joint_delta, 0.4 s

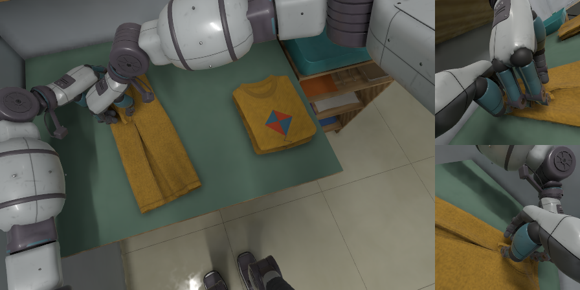R joints 81 19 -99 83 80 -39 -23, 656 139 61, 10 -7 -99, 10 99 -6, 27, tips 21 35 153, 30 81 155, 6 82 154. L joints 32 20 -11 81 69 -60 -59, 751 160 56, 25 -30 -92, -51 77 -38, 26, tips 21 -34 153, 30 -81 154, 6 -81 154. Torso joints 554. Base. Camera 212 43 721, 34 -17 -93, -42 -91 2

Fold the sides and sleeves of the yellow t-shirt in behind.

R507534504562475499536501t500500500i500500500m500500500 L506509488524470488536499t500500500i500499500m500500500 B500500500
